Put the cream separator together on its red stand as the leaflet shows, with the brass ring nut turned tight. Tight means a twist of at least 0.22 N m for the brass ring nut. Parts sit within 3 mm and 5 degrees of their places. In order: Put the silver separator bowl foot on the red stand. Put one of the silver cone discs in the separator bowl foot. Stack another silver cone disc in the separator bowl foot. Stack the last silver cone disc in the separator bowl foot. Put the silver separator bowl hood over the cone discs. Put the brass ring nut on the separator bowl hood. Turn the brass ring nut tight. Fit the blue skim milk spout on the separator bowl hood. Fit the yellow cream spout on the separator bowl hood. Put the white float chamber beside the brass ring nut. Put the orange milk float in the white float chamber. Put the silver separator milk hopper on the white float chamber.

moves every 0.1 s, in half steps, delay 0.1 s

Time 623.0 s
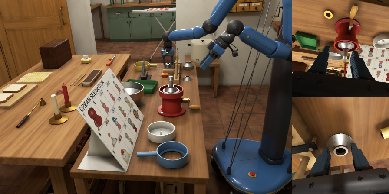C525 R536661743503597526401500514048e602583691 L568609565438578509485500401049e678594562

L514502502
L503502500
hold
hold
R502498499499500498460
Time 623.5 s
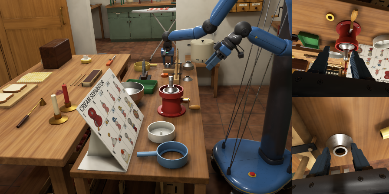C525 R536661743503597526401500514048e602583691 L572609565436576510485500401049e685592563

R502500499499500498460
R500500500500500500460
hold
R500500500500500500460
R500500500500500500467
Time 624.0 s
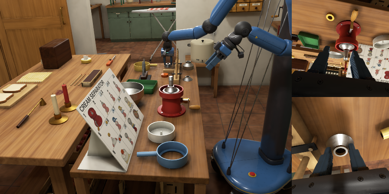C525 R536661743504597525401500514033e602583691 L573609565436576510485500401049e685592563

R500498500
R500488500
R500470500
R499442496
R501418487500496500500
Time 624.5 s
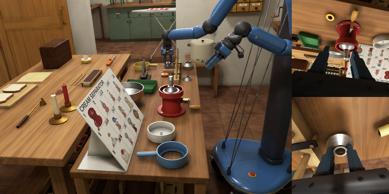C525 R536658743504597525401500514031e603584691 L572609565436576510485500401049e685592563

R498408470500490500500
R497408451500484500500
R496416436500476497500
R494428423500468497500 L500500500
R493440414500466500500
